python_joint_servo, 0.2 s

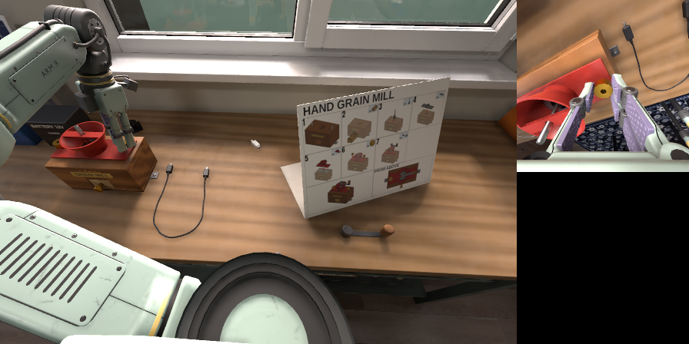R joints -83 111 91 81 -105 -103 -152, 617 389 952, -19 9 -98, -44 -90 0, 26. Torso joints 619. Base. Camera 231 4 1341, 61 4 -79, 6 -100 0
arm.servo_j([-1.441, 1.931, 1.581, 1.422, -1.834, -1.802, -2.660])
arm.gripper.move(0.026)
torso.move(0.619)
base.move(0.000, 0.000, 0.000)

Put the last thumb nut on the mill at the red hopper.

arm.gripper.move(0.041)
